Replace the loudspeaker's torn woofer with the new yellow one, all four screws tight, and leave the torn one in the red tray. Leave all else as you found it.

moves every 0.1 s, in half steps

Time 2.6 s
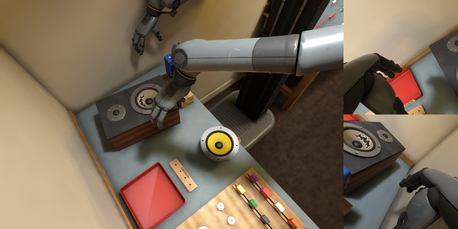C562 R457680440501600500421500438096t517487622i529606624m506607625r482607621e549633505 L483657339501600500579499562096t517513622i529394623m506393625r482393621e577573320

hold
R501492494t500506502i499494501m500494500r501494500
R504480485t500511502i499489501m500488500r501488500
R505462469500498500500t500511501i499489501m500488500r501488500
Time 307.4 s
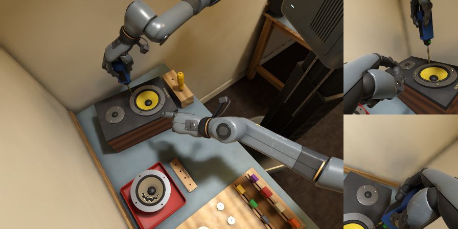C562 R441650376498600500402498482029t518529623i526569624m506580624r485578620e522626447 L490676340472584547595530502000t535422594i530390621m506460565r487462559e600628270

R499530504
R497530505t502526491i500491498m500485496
Rt502528489i499487496m500488497r500496500
R499530506
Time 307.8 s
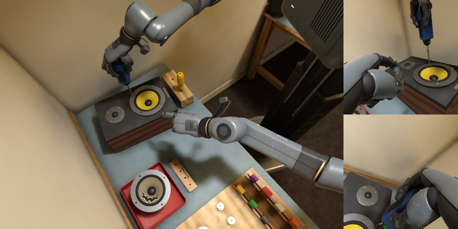C562 R441650376498600500402498482029t519529622i525568624m506580624r485578620e523626447 L490676340472584547595530502000t535422594i530390621m506460565r487462559e600628270

hold
hold
hold
hold
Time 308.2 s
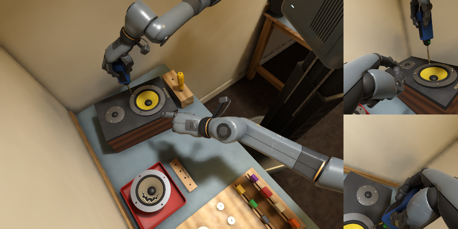C562 R441650376498600500402498482028t519530622i525568624m506581624r485579620e523626447 L490676340472584547595530502000t535422594i530390621m506460565r487462559e600628270

hold
hold
hold
hold
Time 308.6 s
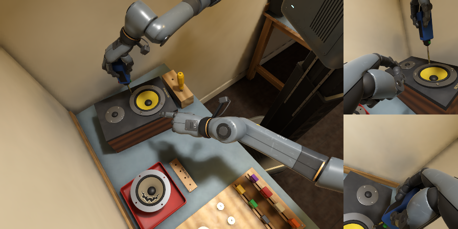C562 R441651376498600500402498482028t519530622i525568624m506581624r485579620e523627447 L490676340472584547595530502000t535422594i530390621m506460565r487462559e600628270

hold
hold
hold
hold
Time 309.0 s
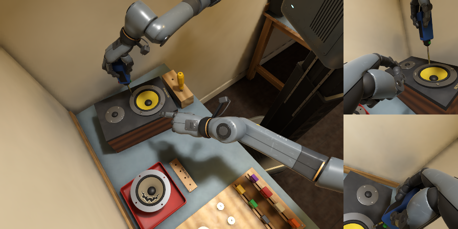C562 R441651376498600500402498482028t519530622i525568624m506581624r485579621e523627447 L490676340472584547595530502000t535422594i530390621m506460565r487462559e600628270

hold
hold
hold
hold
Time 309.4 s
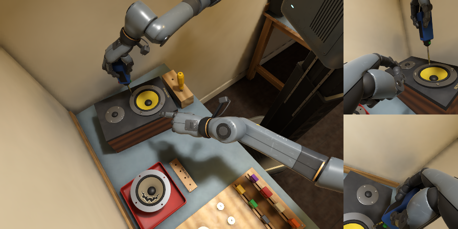C562 R441651376498600500402498482028t519530622i525568624m506581624r485579621e523627447 L490676340472584547595530502000t535422594i530390621m506460565r487462559e600628270

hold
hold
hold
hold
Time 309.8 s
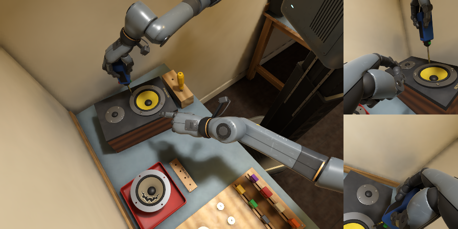C562 R441651376498600500402498482028t517530622i525567623m506581624r484580621e523627447 L490676340472584547595530502000t535422594i530390621m506460565r487462559e600628270

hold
Ri499490497m500486498r500495500
hold
Rt509528490i500495499
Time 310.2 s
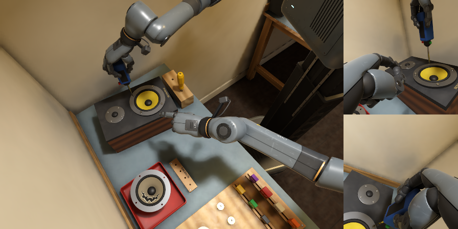C562 R441651376498600500402498480027t511529622i525562622m506582624r484584621e523627447 L490676340472584547595530502000t535422594i530390621m506460565r487462559e600628270

hold
Rt512529490i500498500r500493499
hold
Rt513529489r500493499
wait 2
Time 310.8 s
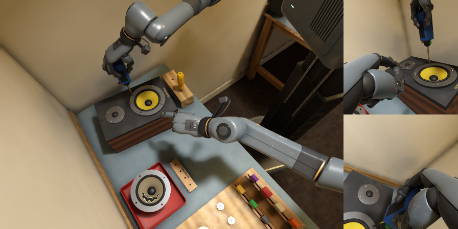C562 R441651376498600500402498480027t513529622i525563623m506582625r484584621e523627448 L490676340472584547595530502000t535422594i530390621m506460565r487462559e600628270

R497512505t514528489
R497504505
R497498505
R499494504
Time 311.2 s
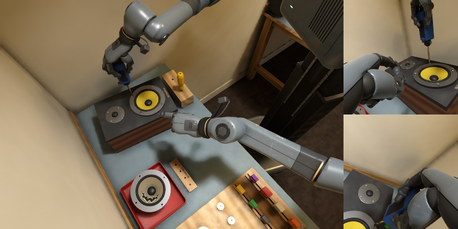C562 R441651376500600501402500479027t514529622i525563623m506582625r484584621e523626448 L489676340473584547595530502000t535422594i530390621m506460565r487462559e600628269

R499492504500502500500t514529489m499485497r500493500
R498492502498494500500
R500490502498488500500
R502488502500482502500
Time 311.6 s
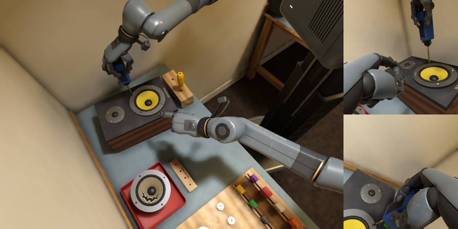C562 R441651377500600500405501470027t518530623i525565623m506583625r484582621e523626449 L489676340473584547595530502000t535422594i530390621m506460565r487462559e600628269

R502488500500482502500i499494498m499484497r500493499
R502488500498484502500t509528488i499491497m499482496r500494499
R504488497498484502500m499482496r500494499
R506488497500482502500
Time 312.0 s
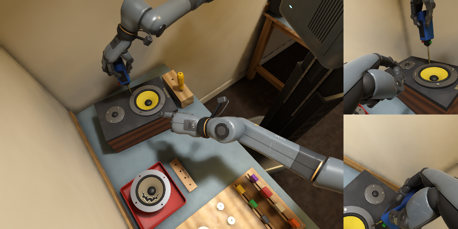C562 R441651377500600500410500456026t523531623i525565624m506581625r485579621e523625452 L489676340473584547595530502000t535422594i530390621m506460565r487462559e600628269

R504488497500484502500
R504488497498488500500t504528488i499490497m499483496r500495499
R506488497498492500500
R506488499t501527488
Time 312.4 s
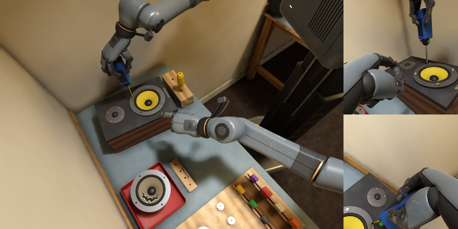C562 R441649376499600500415499448025t526532622i525566624m506580625r485575620e522624453 L489676340473584547595530502000t535422594i530390621m506460565r487462559e600628269

hold
R501502504500502500500t499527489i499489497
hold
R500498502
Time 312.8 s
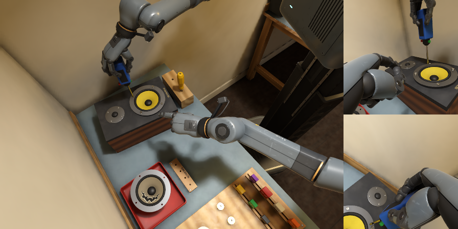C562 R441649377499600500414499449025t524532623i525566624m506581625r485576620e523624453 L489676340473584547595530502000t535422594i530390621m506460565r487462559e600628270

R502486500500506500500t499527489r500497500
R505476493500514500500
R515476471502520500500t498527488i499490497
R527486447502526500500
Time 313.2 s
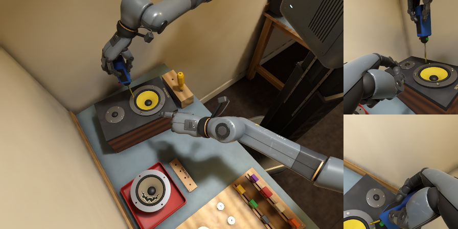C562 R444646373500600500409500459025t523531623i525565624m506581625r485576621e522624450 L489676340473584547595530502000t535422594i530390621m506460565r487462559e600628270

R534492427500530500500e491504449
R537496423500530502500
R535498431500526502500
R529498446500520500500t498528488
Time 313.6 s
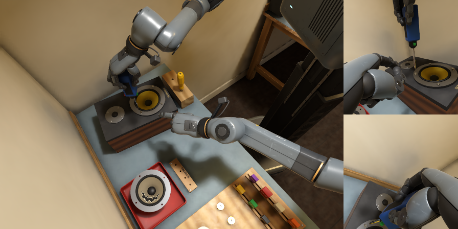C562 R451645357499600500402499479025t522531623i525565624m506581625r485577621e520625438 L489676339473584547595530502000t535422594i530390621m506460565r487462559e600628269

R517496471500510500500
R505498493
R500498502500500500500
hold
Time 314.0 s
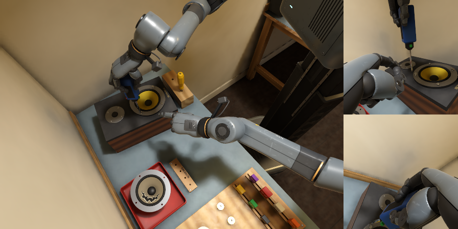C562 R452645355500600500402500482025t521531623i525564623m506582625r485578621e520625434 L489676340473584547595530502000t535422594i530390621m506460565r487462559e600628269

Ri500492497
hold
R504498497502500502500
R506500499507500503500
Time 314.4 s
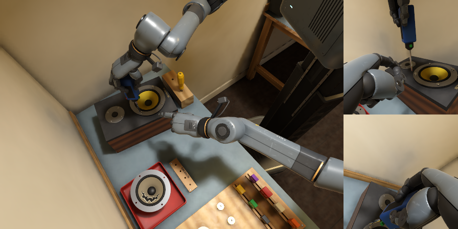C562 R452645355499600501402499482025t521532623i525564623m506582625r485578621e520625434 L489676340473584547595530502000t535422594i530390621m506460565r487462559e600628269

R510500496509500505500t499527488i500493498m500482495
R511502496511500506500
R510504496509500507500
R506508499
